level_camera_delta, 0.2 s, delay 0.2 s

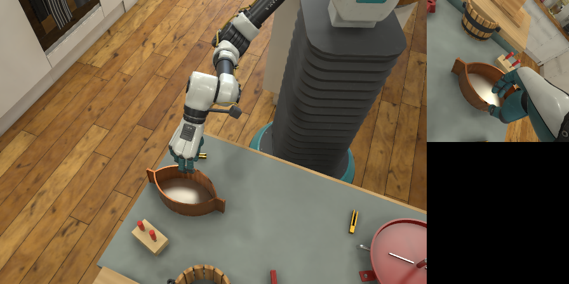R -55 830 520, 0 100 0, -40 0 -92, 23, tips 15 28 124, 24 66 126, 6 65 125, -10 40 66, -22 39 60. Base. Camera 940, 0 81 58, 100 0 0

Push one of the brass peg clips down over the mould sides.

R500500500500500500540t500463500i493538499m500477455r500500500l500500500
